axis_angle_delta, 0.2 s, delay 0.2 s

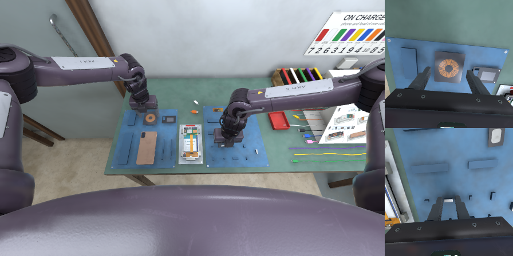R 397 -143 19, 0 -1 -100, 2 -100 1, 27. L 553 214 37, 0 0 -100, 2 -100 0, 78. Base. Head 0 60. Camera 123 0 658, 49 0 -87, 0 -100 0

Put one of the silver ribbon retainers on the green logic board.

right position: 0.0 0.0 0.0; rotation: -0.04 -1.00 -0.04 0.3; gripper: 1.0
left position: 0.0 0.0 0.0
base: 0.0 0.0 0.0
